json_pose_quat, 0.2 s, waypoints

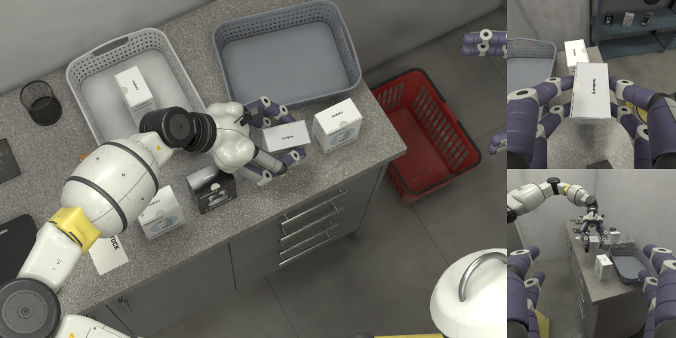R 688 -117 307, -11 98 -18, 99 12 7, 202, tips 29 -117 235, 29 116 235, -29 116 235, -29 -116 235. L 658 311 147, 16 -73 -67, -98 -21 0, 54, tips 29 39 234, 29 -41 234, -29 -41 234, -29 39 234. Camera -51 389 1778, 37 0 -93, -4 -100 -1
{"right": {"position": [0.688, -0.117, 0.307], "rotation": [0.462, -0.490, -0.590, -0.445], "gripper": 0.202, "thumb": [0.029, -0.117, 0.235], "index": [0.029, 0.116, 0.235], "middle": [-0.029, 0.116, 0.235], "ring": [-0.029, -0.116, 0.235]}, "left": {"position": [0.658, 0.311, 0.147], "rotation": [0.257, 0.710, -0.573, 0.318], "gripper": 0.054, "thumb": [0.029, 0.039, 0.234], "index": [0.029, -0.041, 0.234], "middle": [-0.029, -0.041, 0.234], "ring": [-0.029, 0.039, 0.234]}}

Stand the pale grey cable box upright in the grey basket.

{"right": {"position": [0.688, -0.118, 0.307]}, "left": {"position": [0.685, 0.308, 0.234], "rotation": [0.259, 0.709, -0.575, 0.316], "gripper": 0.039, "thumb": [0.029, 0.032, 0.232], "index": [0.029, -0.030, 0.231], "middle": [-0.029, -0.032, 0.232], "ring": [-0.029, 0.028, 0.231]}}
